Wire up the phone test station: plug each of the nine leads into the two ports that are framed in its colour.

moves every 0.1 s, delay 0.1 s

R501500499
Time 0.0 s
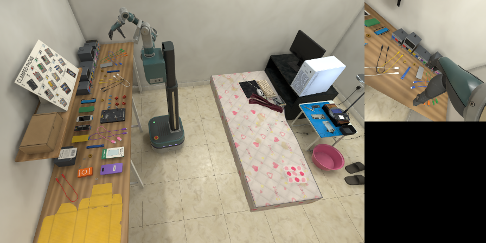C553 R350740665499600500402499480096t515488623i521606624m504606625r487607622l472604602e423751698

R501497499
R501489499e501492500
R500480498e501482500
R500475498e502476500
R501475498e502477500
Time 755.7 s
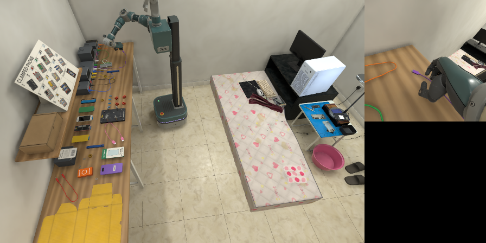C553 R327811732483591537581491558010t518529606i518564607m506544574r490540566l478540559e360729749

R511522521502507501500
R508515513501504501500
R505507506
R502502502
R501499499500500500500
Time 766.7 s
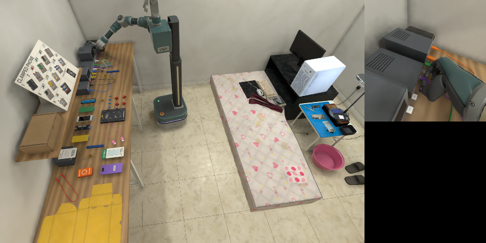C553 R266820728460592498489497599002t520535607i518558609m506545563r490543556l478542551e353735734

hold
hold
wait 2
R499498500
R499497501
R498496501
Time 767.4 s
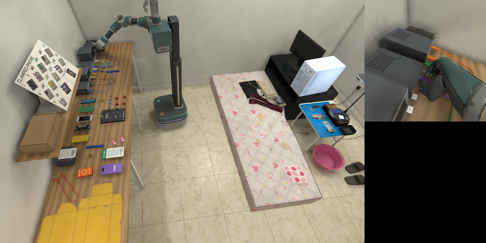C553 R266820728460592498489497599002t520535607i518558609m506545563r490543556l478542551e353735734

R498495501
hold
hold
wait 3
R501498500t500516490i503484490
R501499500t500500499i500499500
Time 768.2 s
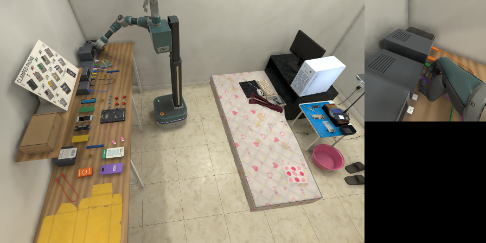C553 R266820728460592498489497599002t521535607i518558609m506545563r490543556l478542551e353735734

R501499499t500499500i500501500
R502499499t500498500i499502500
R505499500501500499500t500497500i499503500
R509499501502500498500t499496500i499506499m500499504r500499502l500499501
R512500501503499498500t498498500i500504499m500498507r500498506l501497503
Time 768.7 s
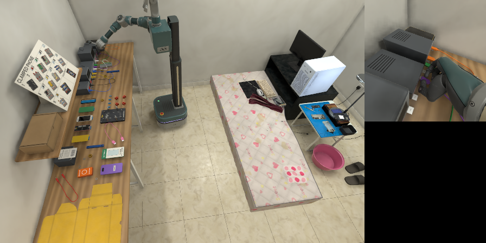C553 R267820728461592499489496599006t521532607i518561609m506545564r490543556l478542551e353734735

R512500501503499498500i500502499m500498507r500499504l501498506
R512500501503499498500t498501499m500500506r500497504l501499504
R510500502503500498500m500501504r500498504l500500502
R507500501m500501503l500500502
R503499500501500499500
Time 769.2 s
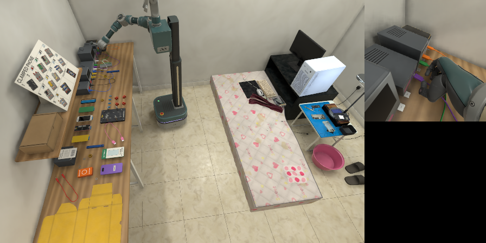C553 R272820729464593503488492599007t518532606i518563608m506544573r490539563l478540556e353733736

R502499499r500500502
Rl500500502
Rm500500501
Rr500501501
Rt499499500l501499501
R501501499498500498500
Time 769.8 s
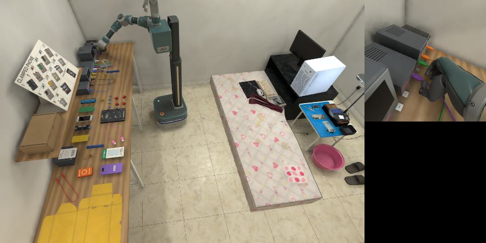C553 R272820729465594503488492599007t518532606i518563608m507544574r490540566l478540559e353733736

R500503498497500495500
R500504497497500494500
R500504496497500494500
R501502498498500496500
hold
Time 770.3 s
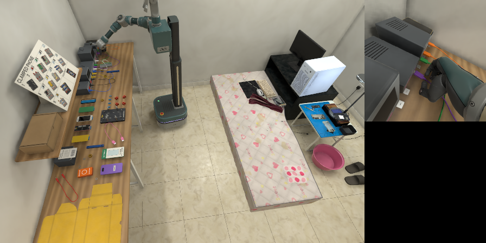C553 R272823728473596499487498599008t517531606i518563608m507544574r490540566l479539560e353735734

hold
hold
R501499499
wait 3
Rt500505500i500494499
hold
Ri501495500
Ri500495500
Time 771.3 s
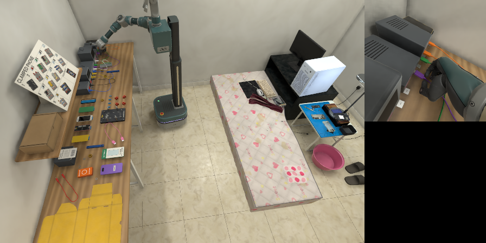C553 R272823728474596499487498599001t517535606i518558608m507544574r490540566l479539560e353735734

Rt500501500i500495500
Rt500501500i500495500
hold
Rt501503498i501496497m500500499r500500499l500500499
Rt501504498i501495497m500500497r500500497l500500498
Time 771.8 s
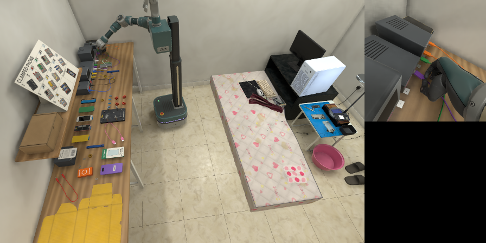C553 R272823728474596499487498599000t517536607i519553609m507544574r490540566l479539560e353735734

Rl500500497
Rm500500497r500500497
Rm500500497r500501498l500501498
Rt500504498m500500497r500501498
Rl500501498
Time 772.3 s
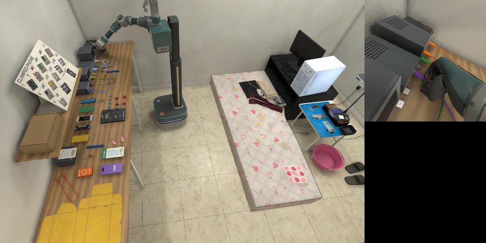C553 R272823728474596499487498599000t518537606i519552608m507544569r490541561l478540555e353735734

hold
R501498500
R500495502
R498494502500502500500
R495495500500503500500t501505498i501495497m500500499r500501499
R493497496500504500500i501494497
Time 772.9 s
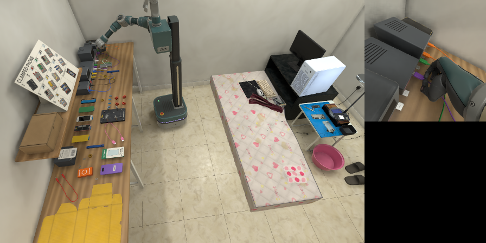C553 R271822729474597499490498599000t516537606i519553608m507544568r490541561l478540555e353735734

R492498495501504500500t502506497
R491498496500503501500i502493496m500500499
R493498496500502501500t502507496i502492495
Rt502508496
Rt501509496i500490494
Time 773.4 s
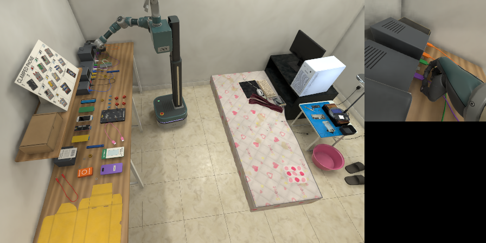C553 R271822729474597502495497600000t518537606i521553608m507544567r490542560l478540555e351736730

Rt501510495
R495497497t501509496i499491494
R498498498t501504498i499496497m500500503r500500502l500500502
R499498499t500500499i498503499m499500506r500498504l501498503
R499498499t499498500i496506500m499500506l501498503
Ri498507500m500500505r500498503l500499503
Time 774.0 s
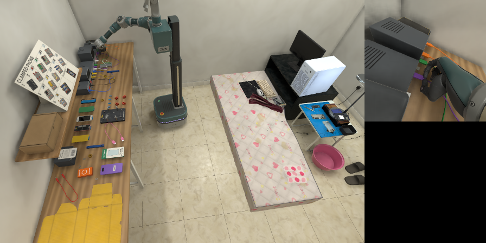C553 R271822729474596501494497600000t517537605i520555607m506544572r491540564l479539557e351736731

R501498500t500497501i498506501m500500502r500500502
Rt501498501i498504500
Ri499500500
hold
R502499499i500498500
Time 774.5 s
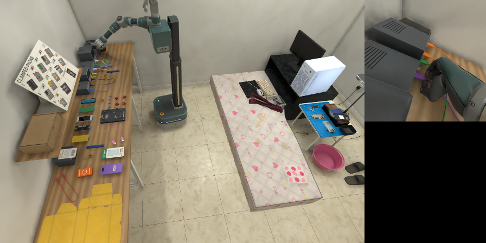C553 R271822729473596501494497600003t517534607i518560608m506544574r491540565l478539559e352735732

Rt501496501i500502500
Rt501494500i500505500
Rt500495500i499505500
Rt499498499
hold
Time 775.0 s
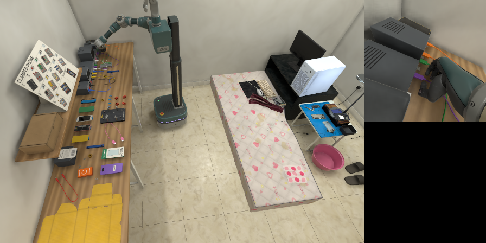C553 R271822729473596501494497600011t518529607i517565608m506544574r491540565l478539559e352735732

hold
R502496499
R503492500
R507485500
R512479500
R519473497
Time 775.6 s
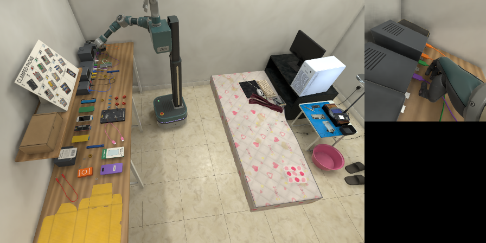C553 R272818729473596501494497600011t517529606i517565608m506544574r491540565l478539559e353732736

R527470491e508478520
R534470482e509478517
R538471473e507480512
R540473465
R540473460
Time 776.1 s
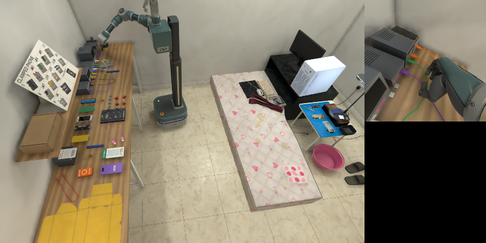C553 R287803721473596501494497600011t517529606i517565608m506544574r491540565l478539559e357721744

R540475457
R540474456
R541475457
R541474457
R541475457e492487480
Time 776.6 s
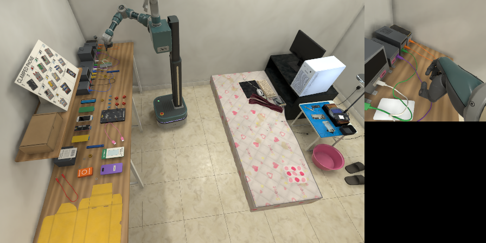C553 R309789698472596501494497600011t517529606i517565608m506544574r491540565l478539559e356715740

R541474456e491480472
R541474456e492471466
R540475457e495464462
R536477461500500499500e498463461
R531481467e500470466
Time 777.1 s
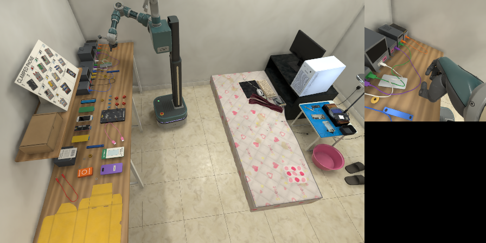C553 R327776677472596501494497600011t517529606i517565608m506544574r491540565l478539559e353700723

R523486476e502477474
R516491484e504481480
R508495491e503488489
R504498496
hold
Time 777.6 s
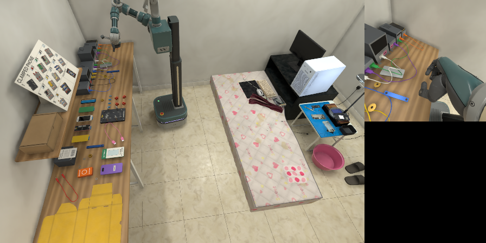C553 R334772669472596501494497600011t517529606i517565608m506544574r491540565l478539559e354692715

hold
hold
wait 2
B500502500
B500508500
B499517500
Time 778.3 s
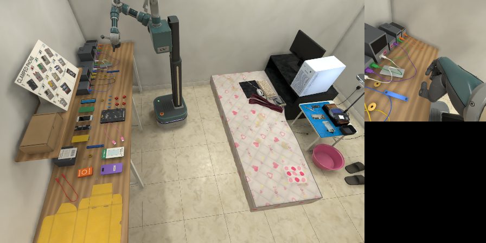C553 R334772669472596501494498600011t517529606i517565608m506544574r491540565l478539559e354692714

B499527500
B498537500
B498545500
B498552499
B498558499
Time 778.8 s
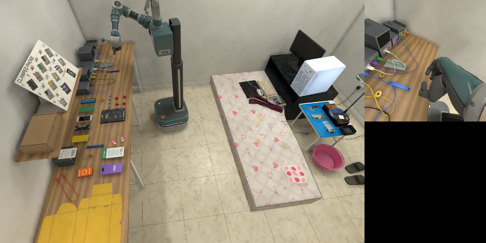C553 R340772650472596501494498600011t517529606i517565608m506544574r491540565l478539559e360692695

B498563499
B497567500
B497570500
B497573500
B497573499
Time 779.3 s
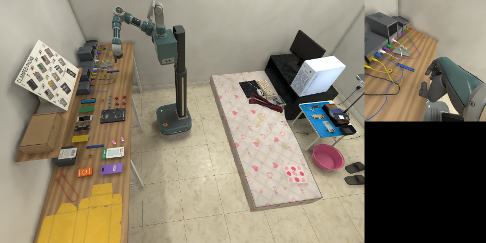C553 R349772621472596501494498600011t517529606i517565608m506544574r491540565l478539559e370692662

B497572499
B497570500
B497567500
B497563500
B498558499
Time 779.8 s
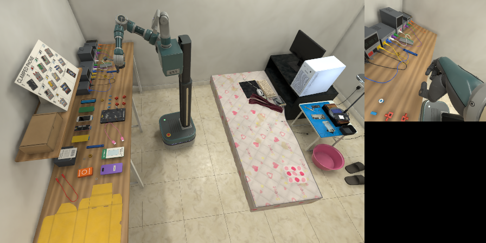C553 R361772583472596501495498600011t517529606i517565608m506544574r491540565l478539559e380692629

B498551499
B498544499
B498535500
B499527500
B500517500
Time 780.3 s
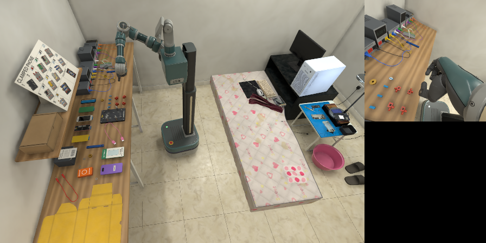C553 R367772563472596501495497600011t517529606i517565608m506544574r491540565l478539559e387692609

B500509500
hold
hold
hold
hold
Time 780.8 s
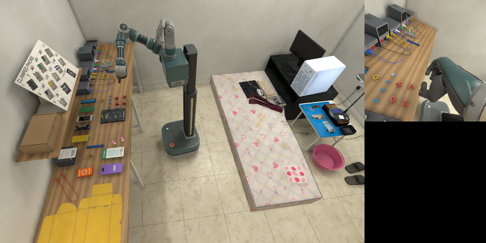C553 R367772561472596501495498600011t517529606i517565608m506544574r491540565l478539559e387692607

hold
hold
hold
hold
hold
hold
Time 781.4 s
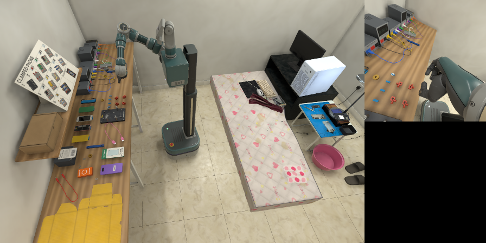C553 R367772561472596501495498600011t517529606i517565608m506544574r491540565l478539559e387692606

hold
R502503492500496500500t500497500i500503500
R503507484500491501500
R505512471501484502500
R506517460501477502500
R507521448500470502500
R508523441500466502500
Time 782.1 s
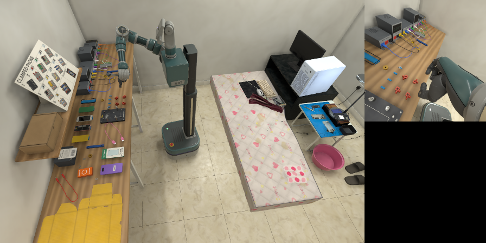C553 R368778548471596494469496595015t517526606i517568608m506544574r491540565l478539559e385695594

R508523438499464503500
R508523437499464503500e495523468
R508522437499464503500e492534478
R507522437498464502500e495533478
R507522436497463502500e497529481
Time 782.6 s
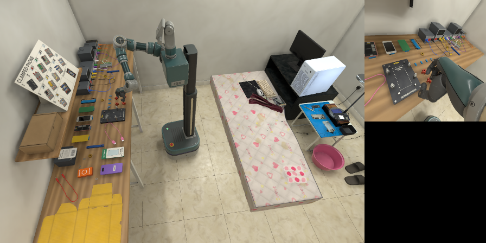C553 R372790515477595477419495559015t517526606i517568608m506544574r491540565l478539559e382708577

R507522436497463502500e498530484
R507522436497463502500e499527486
R506523437496464502500
R506527440496465502500
R505532444496466501500e502533485
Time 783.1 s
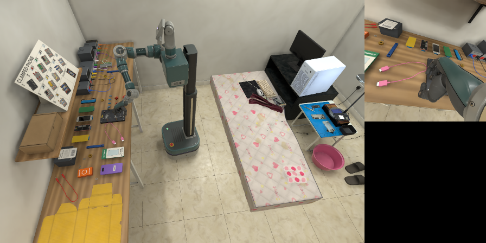C553 R375802482494593464400494500015t517526606i517568608m506544574r491540565l478539559e382720568

R504533452497471501500
R503531461497478500500e504541492
R502525473497486500500e504540497
R501518483498492500500e504536500
R500508492
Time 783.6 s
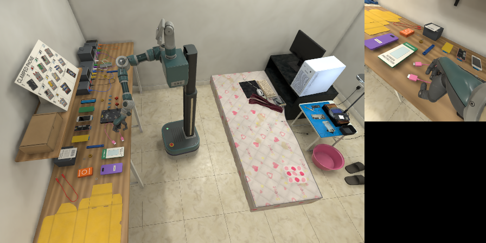C553 R377817462510592462408493461015t517526606i517568608m506544574r491540565l478539559e384738563

R500503498
hold
hold
hold
hold
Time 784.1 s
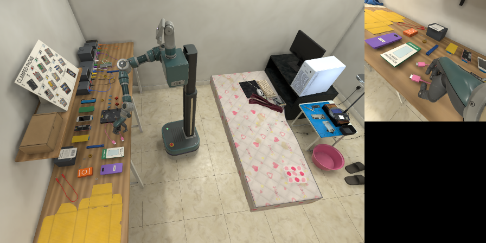C553 R377819461510592461409493459015t517526606i517568608m506544574r491540565l478539559e385740563

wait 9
R501504496500499500500e502511500
R500509490500497500500e505520498
R501516486500497500500e508526496
R501519485499497500500e510527494
R502520490e510526495
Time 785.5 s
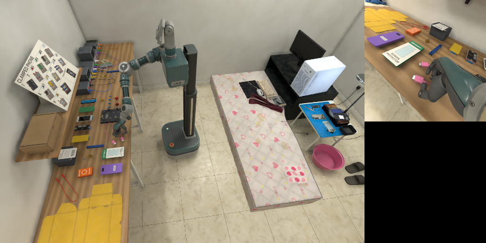C553 R377825456512592462411493456015t517526606i517568608m506544574r491540565l478539559e387749561

R501515496e508521498
R501510499e506516501
R500506500e504512502
R500505501e502508501
Re501504500
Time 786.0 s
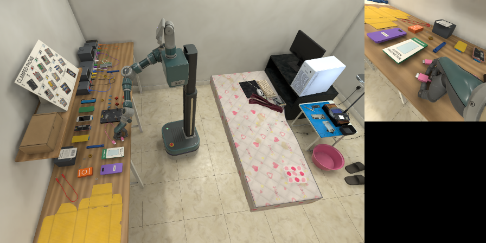C553 R377829455512591461411493455015t518526605i517568608m506544574r491540565l478539559e390756562

Rt499502501i500497499
Rt499504501i500495499
Ri500495500
Ri501495500
Rt499502501i501495500
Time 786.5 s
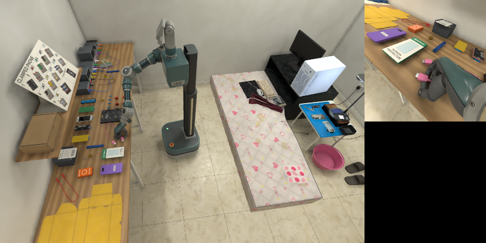C553 R377829455513591461411493455010t519529605i518563608m506543574r491540565l478539559e390756562

Rt499502501i501495500
Rt499500500i500498499
Rt499504499i501495497m500500498r499500498l501501498
Rt499508497i501491494m500500497r500500497
Rt499509497m500500497l501501497
Rt499510497i502488495m500500497r500500497
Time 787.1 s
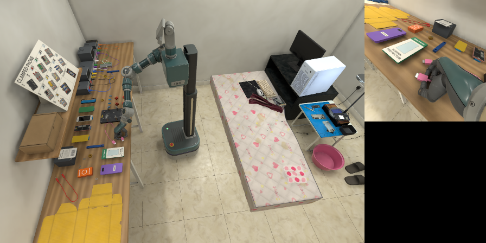C553 R377829455513591461411493455007t519531605i518562608m506544572r490540563l479540557e390756562

Rm500500497r500500497l500500498
Ri502488494m500500497l500500498
Rm500500497r500500497l500500498
R501504500
Rt499510496m500500497r500501497l500501498
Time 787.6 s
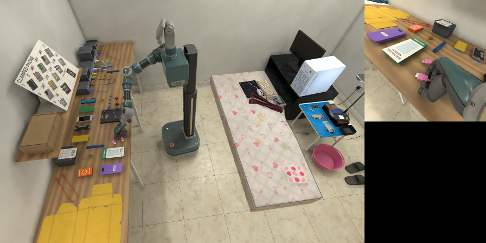C553 R377829455512591461411493455007t519531606i518562608m506544566r490541558l479540553e390756562

hold
R501502500t499510495i502487493m500500497l500501498e501503501
R501499500m500501498r499501499e501505503
R501491500e500505505
R501482501e496494504
R500470502500501500500t499508496i502490495m500501499r500501499l500501499e492482504
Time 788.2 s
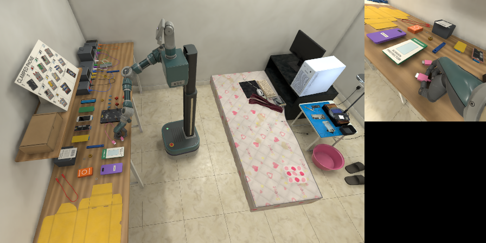C553 R377826455512591462411493455007t519531606i518562608m506545563r490542557l478541551e389757563

R499461504500502500500t499504498i501493497e489476506
R500454505499504500500r500501499e489475508
R500450507499506500500
R499447508498507499500r500501500
R499446509498507499500t500505497
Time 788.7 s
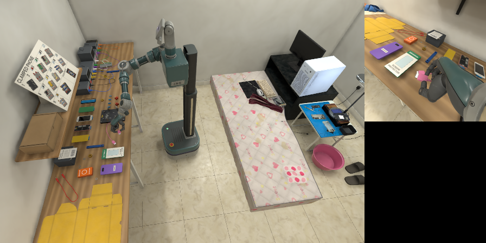C553 R376800458509590458407493464008t518531606i518562609m506545562r490543556l478542551e384744568

R497444510497508499500t500506496i502491495
R497442510496508499500t500508496i502490495
R496441510496508499500t500509495i502489494
R496439510496508499500t500510495i502488494
R495439511495509498500
